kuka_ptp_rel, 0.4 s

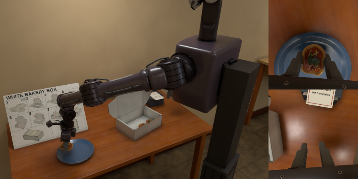R joints 42 76 -65 123 -67 -31 134, 381 -296 151, 22 -3 -97, -10 -99 0, 25. L joints 69 43 -100 53 -57 -6 151, 563 408 48, 9 11 -99, 75 -66 -1, 44. Torso joints 856. Base. Camera -337 901 876, 59 -68 -44, -75 -66 2

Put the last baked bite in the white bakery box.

R: PTP_REL {A1 0.10, A2 -0.14, A3 0.06, A4 -0.14, A5 -0.20, A6 0.08, A7 0.04}
L: PTP_REL {A1 6.53, A2 7.51, A3 0.92, A4 21.89, A5 -7.99, A6 -5.30, A7 4.42}
L: GRIP(42.0)
